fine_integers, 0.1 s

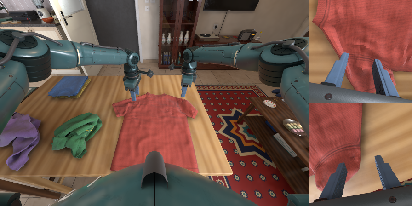R 611 -163 870, 0 0 -100, 98 -19 0, 50. L 575 102 872, 1 0 -100, -98 20 -1, 42. Base. Head 0 45. Camera 110 0 1281, 71 0 -71, 0 -100 0
61060,-16308,87009,-24277,-19933,-41,4967,57541,10226,87217,-19878,24284,-73,4216,0,0,0,-3,7865

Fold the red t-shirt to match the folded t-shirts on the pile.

60259,-17008,87309,-25530,-18304,-41,4967,54340,7928,87717,-18249,25535,-76,4216,-2,-1,0,-3,7874
